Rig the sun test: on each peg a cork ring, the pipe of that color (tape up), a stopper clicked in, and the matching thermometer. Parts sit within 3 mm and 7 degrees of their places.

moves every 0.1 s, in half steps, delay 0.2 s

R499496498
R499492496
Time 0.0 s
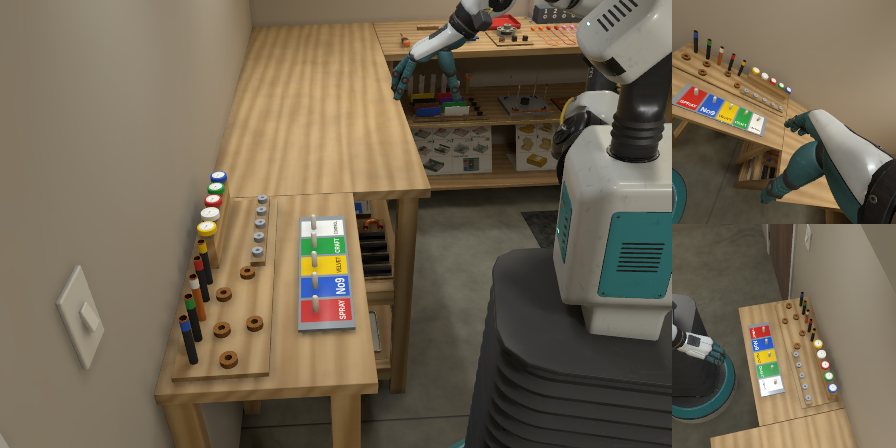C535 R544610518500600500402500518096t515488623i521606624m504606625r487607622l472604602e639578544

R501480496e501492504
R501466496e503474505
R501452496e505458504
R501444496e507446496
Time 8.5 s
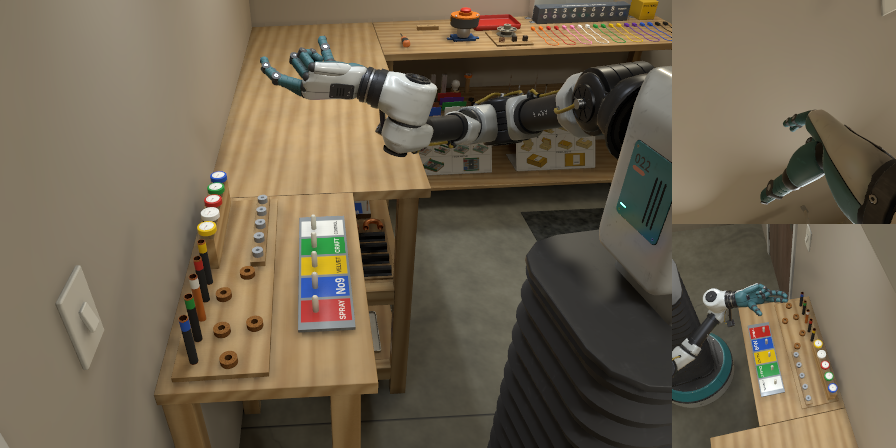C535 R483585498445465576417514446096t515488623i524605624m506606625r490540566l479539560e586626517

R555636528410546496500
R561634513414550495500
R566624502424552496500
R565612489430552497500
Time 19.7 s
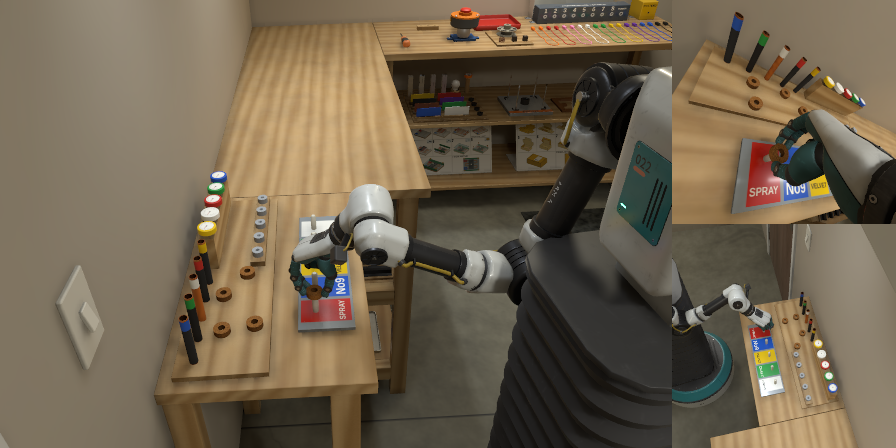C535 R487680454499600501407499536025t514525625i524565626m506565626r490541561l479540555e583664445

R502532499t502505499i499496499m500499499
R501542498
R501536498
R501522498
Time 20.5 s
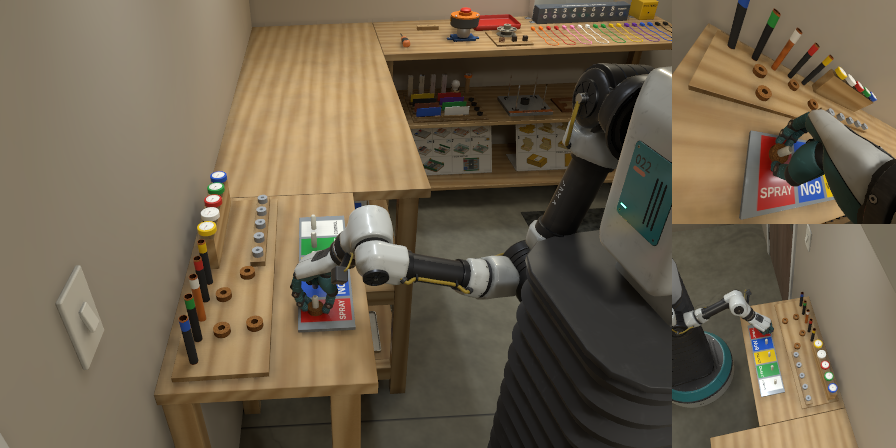C535 R487690454499600501407499536025t515525625i524565626m506565625r490541561l479540555e587665445

R501502498t500501500i500499500m500499500
R502502499t500498500i500502500m500502500
R502496499t500496500i500504500m500505500
R502464499t500494500i500508499m500507500r500500501l500500501
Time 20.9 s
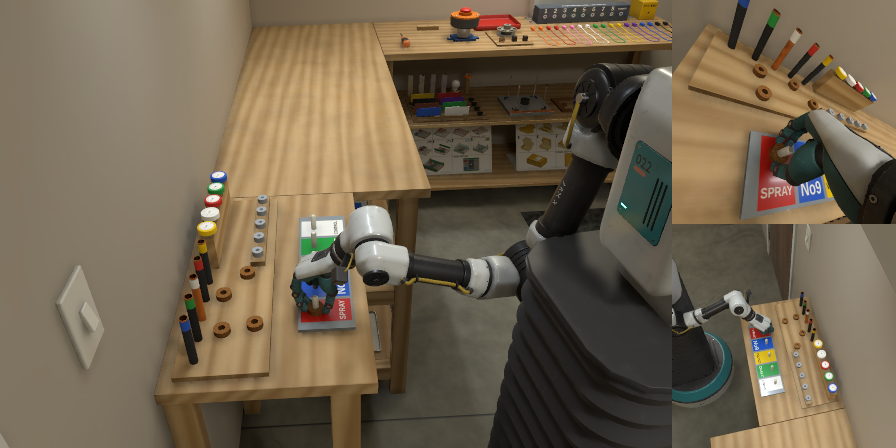C535 R487690454499600501407499536026t515525625i524566626m506565625r490541561l479540555e587665445

R495428496500504500500r500500502l500499502
R464418486499516504500t500499499i500503499r500500504l500498503
R432436475496528505500t500501500r500499503l501499503
R408466466496534505500r500500502l500500502
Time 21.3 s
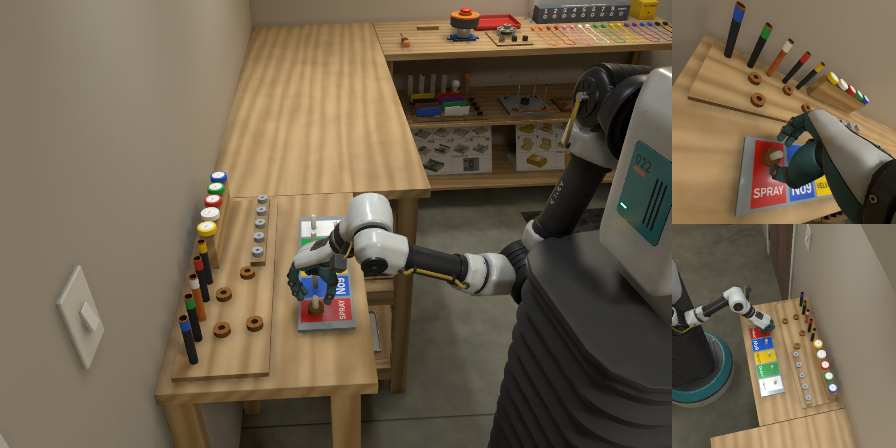C535 R486682453499600500407499538038t515520625i524573625m506572625r490541562l478540556e585665445

R398488463498536506500r500500502l500500502
R394506462498538508500l500500501
R396514463498538508500
R407520468498534508500
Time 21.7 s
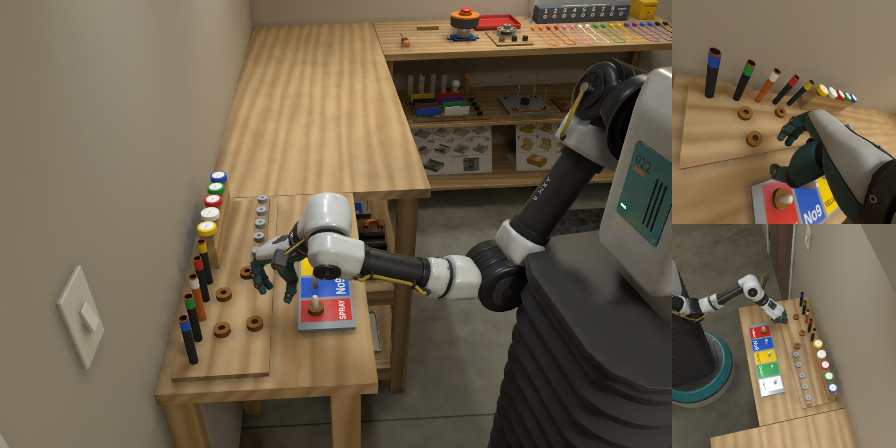C535 R467676447495600499419496559037t515521625i524573625m506573625r490540565l478539559e567657435

R419522471498530506500
R438524477498524506500
R457522482498518506500
R478520490499510504500
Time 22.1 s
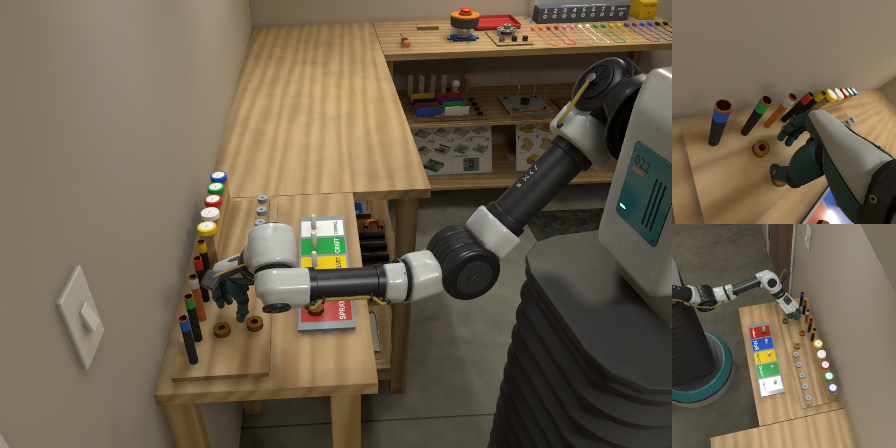C535 R448681441491600499435495576037t515521625i524573625m506573625r490540566l478539559e550645429

R495516496
hold
hold
hold
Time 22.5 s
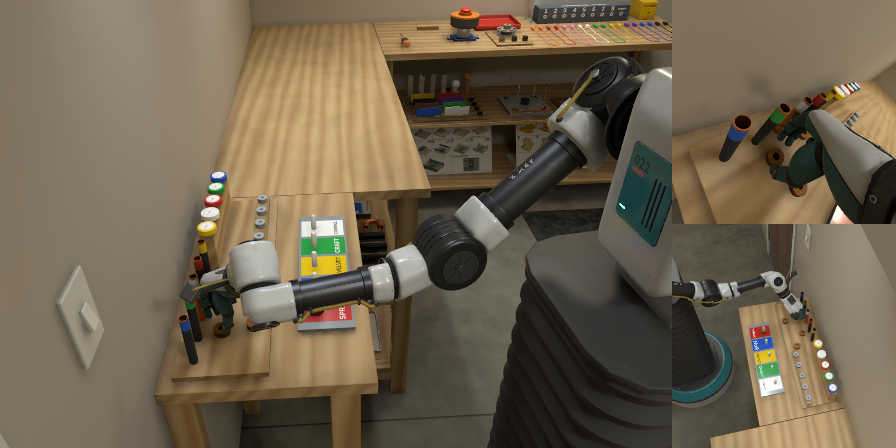C535 R444685439489599499440494580037t515521625i524573625m506573625r490540566l478539559e544638428

hold
R502512499
R502526501t500506500i500496500m500495500
R502526501
R502512499m500495500
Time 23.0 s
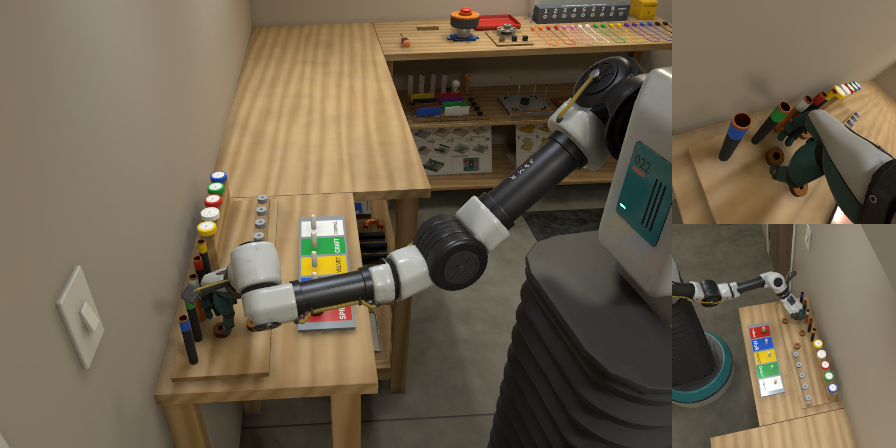C535 R444686439489599499440494580037t515521625i524573625m506573625r490540566l478539559e544639428

R503502497t500505500i500496500m500495500
Rt500505500m500495500
R502502499t500500499i499496501m501500500
Rt500504499i499500500m500499499r500500499
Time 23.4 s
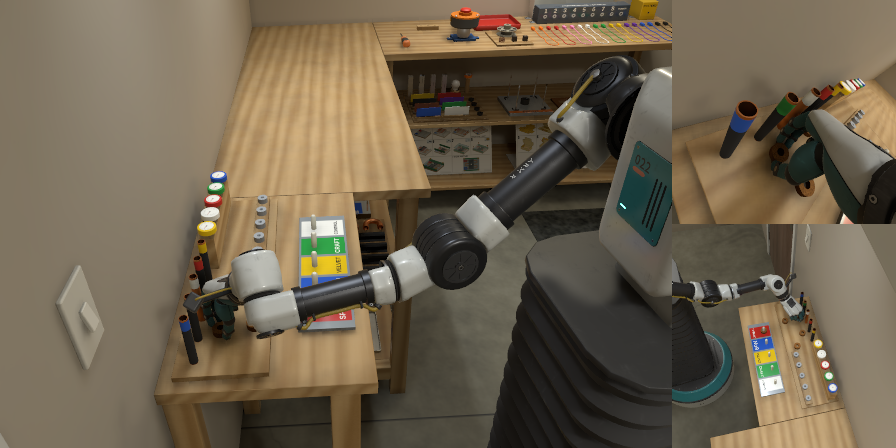C535 R444690439489599499440494580027t515526625i524569625m506567625r490540566l478539559e544638428

R506500502t501505499m500498499r500500497l500500498
R525486515t501507499i500499499m500497499l501500497
R547472532r500500497
R570462546t500505499r500501498l501501498
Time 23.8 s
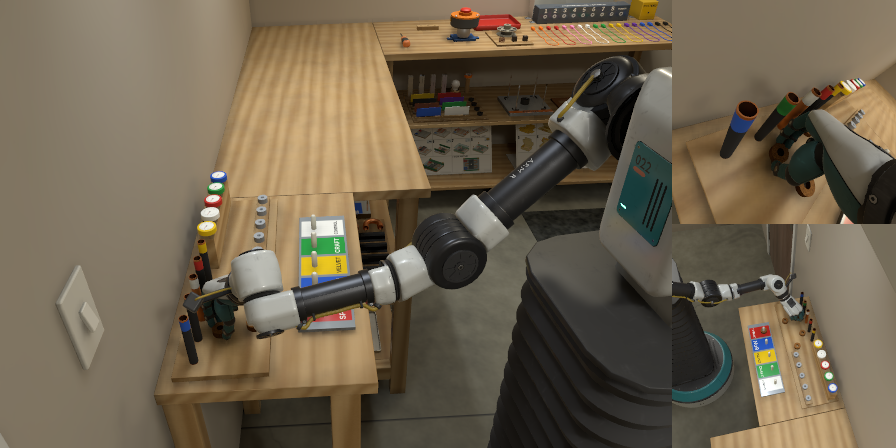C535 R444690439489599499440494580026t515527625i524568626m506567625r490540565l478539559e544638428

R582460556
R587464561
R587468561
R589472562r500500499l500500499
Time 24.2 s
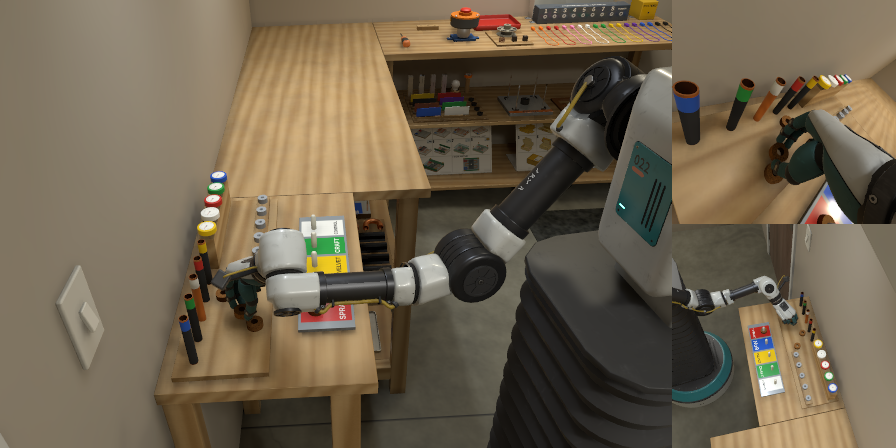C535 R456684448489599499440494580025t515528625i524568625m506567625r490541562l479540556e556650433

R587476561
R582482558
R575488552500500500500
R561494542
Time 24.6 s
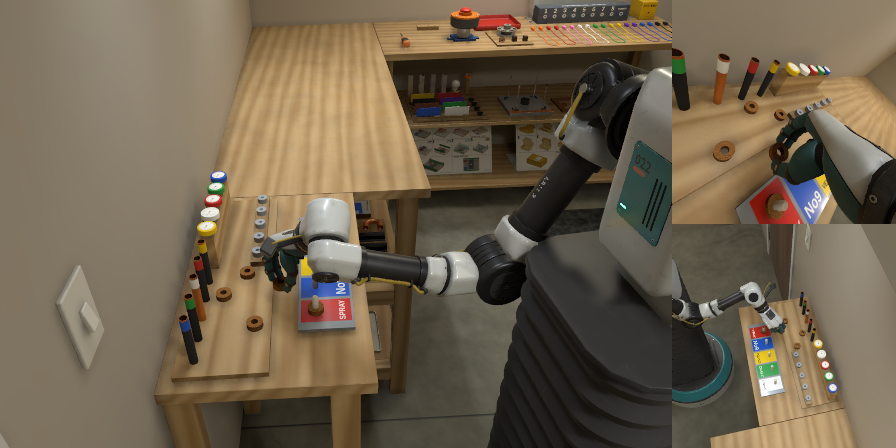C535 R473679461488599499440494580025t515528625i524568625m507567625r490541561l479540555e570659442

R545498531
R525506515
R509510505
R501508498
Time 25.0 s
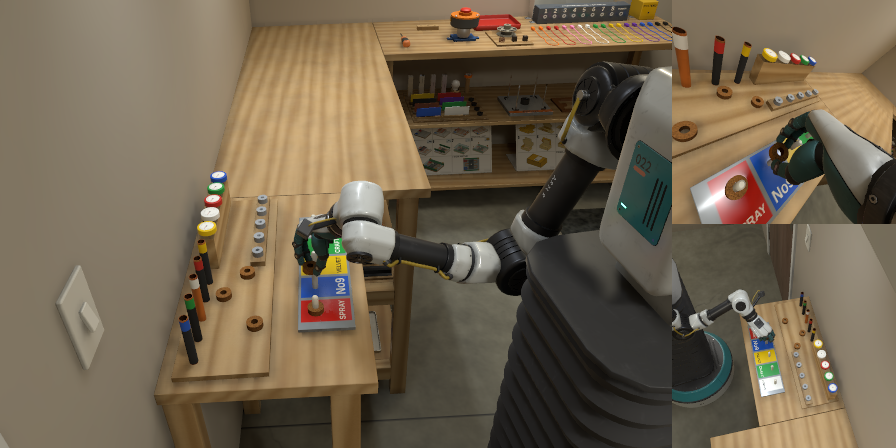C535 R486678470488599499440494580025t515528625i524568625m507567625r490541561l479540555e581663452

hold
hold
hold
R501500498
